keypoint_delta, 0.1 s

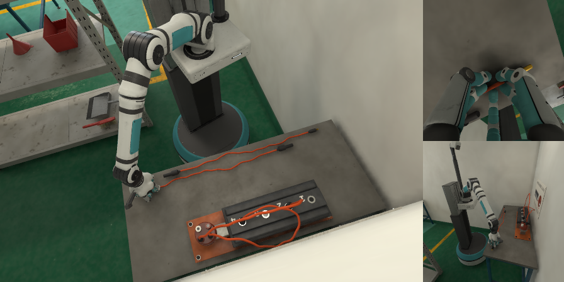R -369 1013 275, -1 100 0, -29 0 96, 23, tips 0 -20 147, 19 -7 147, 11 16 147, -12 15 147, -19 -6 146. Base. Camera 1828, -8 89 45, 100 9 0

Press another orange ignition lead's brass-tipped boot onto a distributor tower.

R500503501495500522508501477t500516491i477508486m486481486r513482486l522508486
